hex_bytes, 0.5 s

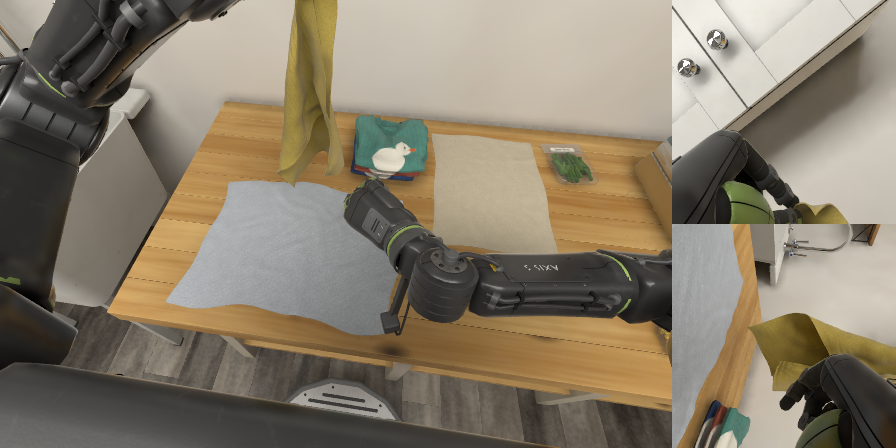R 70 427 332, 27 53 80, -90 -16 41, 28, tips 15 16 124, 16 76 125, 6 43 75, -10 40 66, -21 39 60. L -35 123 418, 9 74 66, -7 67 -74, 0, tips 15 -37 126, 18 -50 125, 7 -45 64, -10 -43 57, -22 -42 51. Base. Head 8 56. Camera 1426, 0 83 56, 100 0 0

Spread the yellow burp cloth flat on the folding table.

9109577757E759B647B588008008008008008008008008008008008008008008007E57AB7CD80265163AFFF7FE7EE7FB800800800800800800800800800800800800800800800800800
